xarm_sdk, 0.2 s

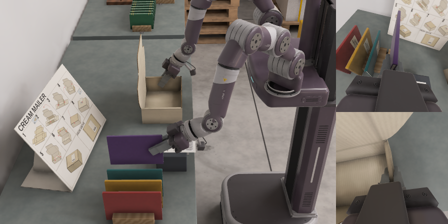R 522 -150 46, 56 0 -83, 0 -100 0, 13. L 527 447 164, 86 -1 -51, 0 -100 1, 13. Base. Camera 439 1548 1103, 3 -81 -58, -100 -1 -3
right.set_servo_cartesian([521.9, -150.4, 45.6, -179.9, -33.9, -0.3])
right.set_gripper_position(121)
left.set_servo_cartesian([527.3, 447.2, 163.8, 179.0, -59.5, 0.8])
left.set_gripper_position(119)
base.move(0.0, 0.0, 0.0)

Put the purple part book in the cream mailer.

right.set_servo_cartesian([522.0, -150.0, 45.8, -179.8, -33.9, -0.3])
right.set_gripper_position(0)
left.set_servo_cartesian([527.8, 444.6, 168.5, 178.6, -59.7, 0.9])
left.set_gripper_position(4)
base.move(0.0, -0.1, 0.0)
